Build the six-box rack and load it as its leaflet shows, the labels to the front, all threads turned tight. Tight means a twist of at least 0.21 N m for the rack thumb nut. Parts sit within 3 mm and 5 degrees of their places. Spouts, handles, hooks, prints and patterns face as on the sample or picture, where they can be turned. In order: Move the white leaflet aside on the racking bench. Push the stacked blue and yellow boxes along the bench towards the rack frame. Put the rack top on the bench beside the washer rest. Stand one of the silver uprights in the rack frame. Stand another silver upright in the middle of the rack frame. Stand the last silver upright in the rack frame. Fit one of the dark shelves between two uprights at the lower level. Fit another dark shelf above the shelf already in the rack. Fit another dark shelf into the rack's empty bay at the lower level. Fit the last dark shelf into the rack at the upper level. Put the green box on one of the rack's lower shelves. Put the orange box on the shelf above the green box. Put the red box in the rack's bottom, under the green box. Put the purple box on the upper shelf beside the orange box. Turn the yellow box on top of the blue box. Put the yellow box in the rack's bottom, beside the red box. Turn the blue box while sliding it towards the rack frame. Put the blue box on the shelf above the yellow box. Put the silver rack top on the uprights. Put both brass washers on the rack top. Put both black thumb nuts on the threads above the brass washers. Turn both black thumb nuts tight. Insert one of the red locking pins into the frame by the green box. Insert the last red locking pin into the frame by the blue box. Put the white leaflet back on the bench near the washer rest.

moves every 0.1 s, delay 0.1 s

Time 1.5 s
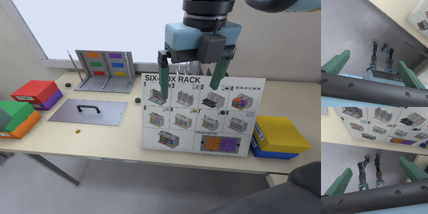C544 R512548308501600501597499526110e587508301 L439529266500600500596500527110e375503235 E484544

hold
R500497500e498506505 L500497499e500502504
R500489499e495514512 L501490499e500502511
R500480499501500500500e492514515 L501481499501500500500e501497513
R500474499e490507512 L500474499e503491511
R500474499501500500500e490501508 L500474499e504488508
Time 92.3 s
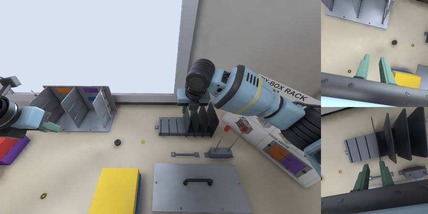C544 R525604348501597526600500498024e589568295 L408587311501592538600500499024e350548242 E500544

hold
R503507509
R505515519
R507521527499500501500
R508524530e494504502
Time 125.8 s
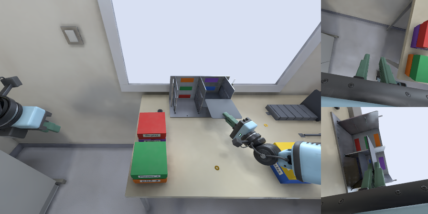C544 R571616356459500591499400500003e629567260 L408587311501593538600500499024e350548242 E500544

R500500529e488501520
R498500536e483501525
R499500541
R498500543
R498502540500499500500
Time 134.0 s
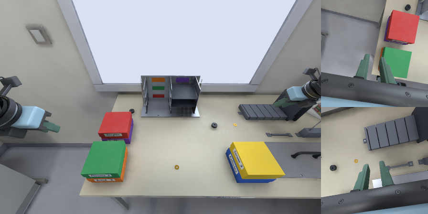C544 R632604356500590543600500499024e632541257 L408587311500593538600500499024e350548242 E500544

B503492500
B506486500
B508480500
B510475500
B512471500
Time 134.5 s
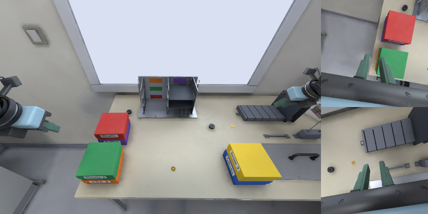C544 R632604356500590543600500499024e633541257 L409587311501593538600500499024e351548243 E500544

B513468500
B514466500
B515464500
B515464500
B514465500
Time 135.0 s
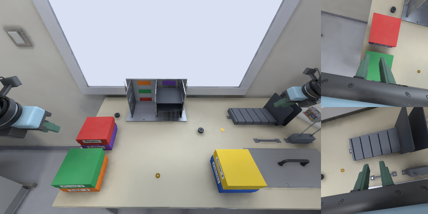C544 R632604356500590543600500499024e634541258 L409587311501593538600500499024e352548243 E500544

B514468501
B513470501
B511474500
B509478500
B507483500
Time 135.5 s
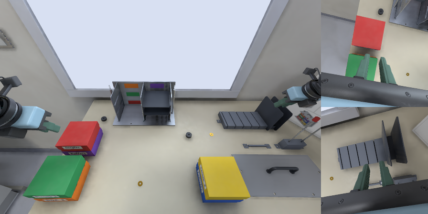C544 R632604356500590543600500499024e632541257 L408587311501593537600500499024e351548242 E500544

B504489500
B502495500
hold
hold
hold
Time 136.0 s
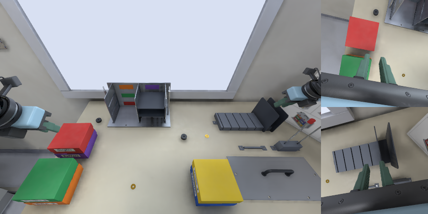C544 R632604356500590543600500499024e632541257 L409587311501593538600500499024e350548242 E500544

hold
R504507509
R507515519500501500500
R509522527
R510525531500501500500
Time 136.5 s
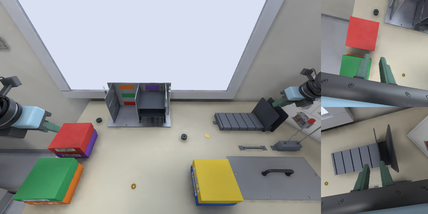C543 R634608362500590543600500498024e628543265 L408587311501593538600500499024e350548242 E500544

R508526523
R505524512
R503522504
R501520501
R500512501
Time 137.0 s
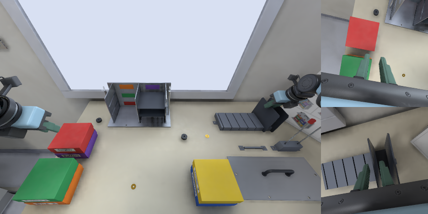C544 R637621370501591542600500498024e621551274 L409587311501593538600500499024e350548242 E500544

hold
hold
R500500499500500500476
hold
hold
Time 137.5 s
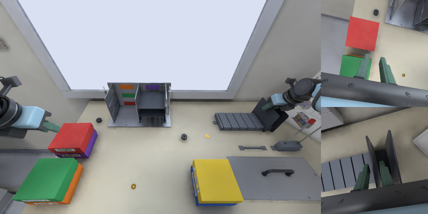C544 R637623370501590543600500498010e621552274 L409587311501593538600500499024e350548242 E500544

hold
hold
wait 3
R500490500
R500480500e502487498
R499473500
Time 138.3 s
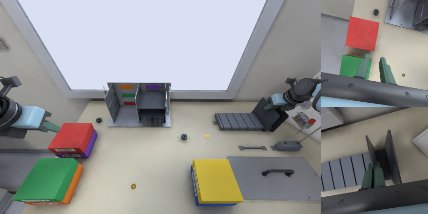C544 R637620370501590543600500498003e622549273 L408587311501593538600500499024e350548242 E500544

R496474499500500499500
R487480496504497495500
R475485492508492492500
R464488488510489490500
R458488486512488488500e516496474
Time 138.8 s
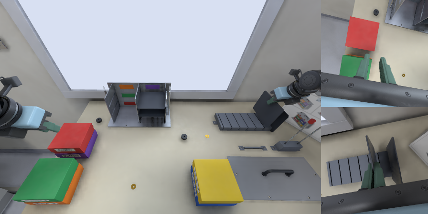C544 R630610368505587550599491505003e628542264 L408587311501593538600500499024e350548242 E500544

R455488486513487487500
R454488487513486487500
R454490487513486487500
R454492486513486487500
R454494486513486487500
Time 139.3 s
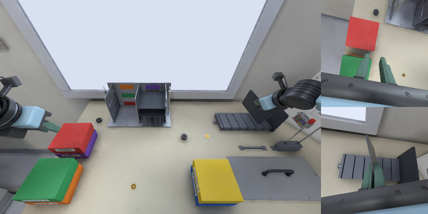C544 R605604360510570570590464523003e633544255 L409587311501593538600500499024e350548242 E500544

R455495486513487487500
R454498486513487487500e497506507
R453499486513486487500e495506511
R454501486513486487500e493509514
R454503485513487487500e490511518
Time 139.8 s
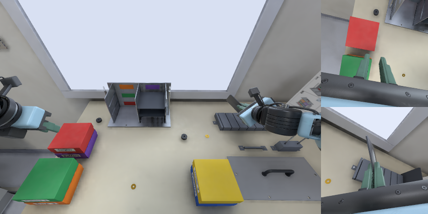C544 R579602352505550587571437532003e631547259 L409587311501593537600500499024e350548242 E500544

R454503485513487487500e488512521
R457503486512488488500e486512522
R465503489510490490500e488511518
R475500493507493493500e490507513
R487502495503496497500e495504507
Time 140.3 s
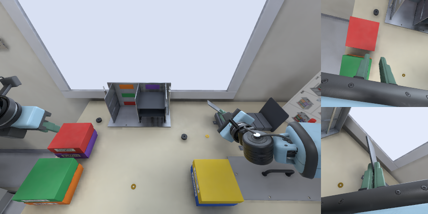C544 R558604346494531595549418530003e625553269 L409587311501593538600500499024e350548242 E500544

hold
R500499500501500500500
hold
hold
hold
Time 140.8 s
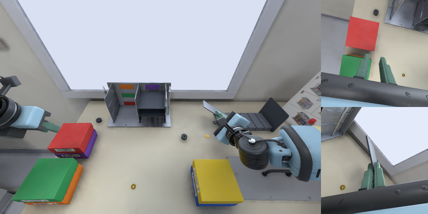C544 R555604345493529595547416529003e624553270 L409586311501593538600500499024e350548242 E500544

B499503500
B498507500
B497511500
B496515500
B495519500
R500500500 B494523499
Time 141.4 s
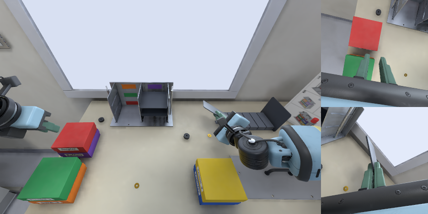C544 R555604345492529595547417529003e623553269 L408586311501593538600500499024e348548242 E500544

B494527499
B493530500
B492533500
B491535499
B491536499
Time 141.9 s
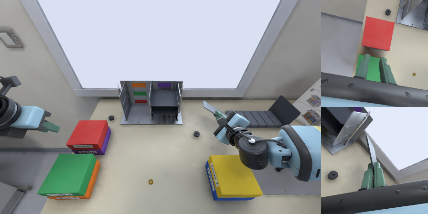C544 R556604345493529595547417529003e622553269 L408586311501593538600500499024e348548242 E500544

B490537500
B490537500
B491537499
B491537499
B491536499
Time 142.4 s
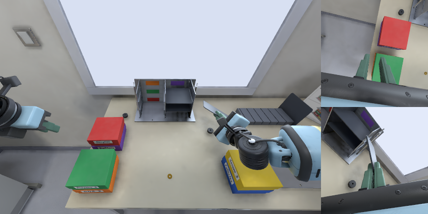C543 R556604345493529595547417529003e622553269 L408586311501593538600500499024e348548242 E500544

B491534500
B492532500
B492530500
B493527499
B494523499
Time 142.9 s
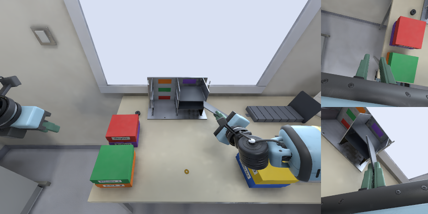C544 R556604345493529595547417529003e623553269 L409586311501593538600500499024e349548242 E500544

B495519500
B496515500
B498511500
B499506500
hold
